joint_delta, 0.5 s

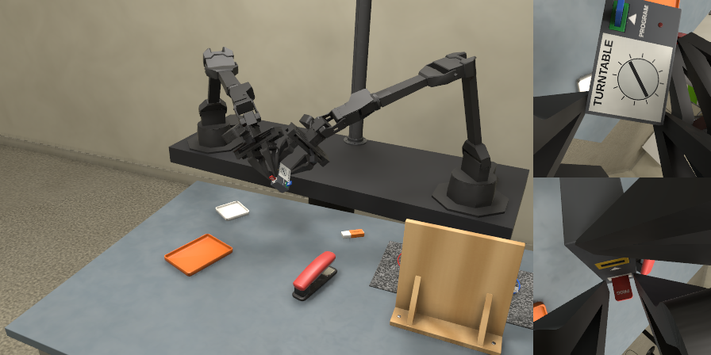R joints 47 33 64 14 43 41, 473 25 193, 32 59 -74, -10 80 59, 19. L joints 49 15 96 18 24 -104, 410 29 190, 38 -63 -68, 49 -49 72, 45. Camera 1488 631 773, -76 -47 -45, -51 86 -2

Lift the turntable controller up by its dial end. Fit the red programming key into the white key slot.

R478482491521535473511 L500500499500500498490
